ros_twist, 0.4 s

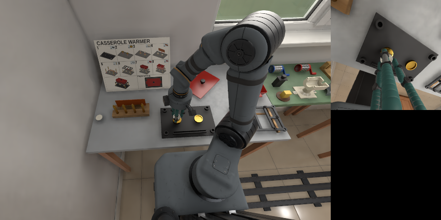R 368 77 873, 0 0 -100, 95 -31 0, 36. Base. Head -4 58. Camera 8 163 1519, 53 -4 -85, -7 -100 0

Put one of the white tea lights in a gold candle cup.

twist: {linear: {x: 0.000, y: -0.009, z: -0.012}, angular: {x: 0.00, y: 0.00, z: 0.00}}
gripper: {position: 0.032}
cmd_vel: {linear: {x: 0.000, y: 0.001}, angular: {z: 0.000}}
head: {pan: 0.00, tilt: 0.00}
